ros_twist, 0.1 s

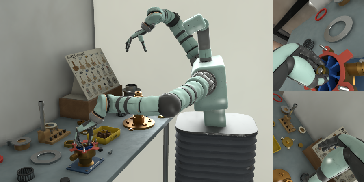R 404 1 442, 0 0 -100, 100 0 0, 81, tips 13 -10 103, 18 89 104, 3 90 105. L 539 463 99, 0 0 -100, -91 -43 0, 16, tips 12 -24 104, 18 -54 105, 3 -53 105. Base. Camera 63 1647 667, 20 -95 -26, -98 -20 -1

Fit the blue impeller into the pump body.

right_twist: {linear: {x: 0.000, y: 0.000, z: 0.000}, angular: {x: 0.00, y: 0.00, z: 0.00}}
right_gripper: {position: 0.081}
right_thumb: {thumb_x: 0.000, thumb_y: 0.000, thumb_z: 0.000}
right_index: {index_x: 0.000, index_y: 0.000, index_z: 0.000}
right_middle: {middle_x: 0.000, middle_y: 0.000, middle_z: 0.000}
left_twist: {linear: {x: 0.000, y: 0.000, z: 0.000}, angular: {x: 0.00, y: 0.00, z: 0.00}}
left_gripper: {position: 0.001}
left_thumb: {thumb_x: -0.003, thumb_y: 0.029, thumb_z: 0.010}
left_index: {index_x: 0.003, index_y: -0.018, index_z: 0.006}
left_middle: {middle_x: 0.000, middle_y: 0.000, middle_z: 0.000}
cmd_vel: {linear: {x: 0.000, y: 0.000}, angular: {z: 0.00}}
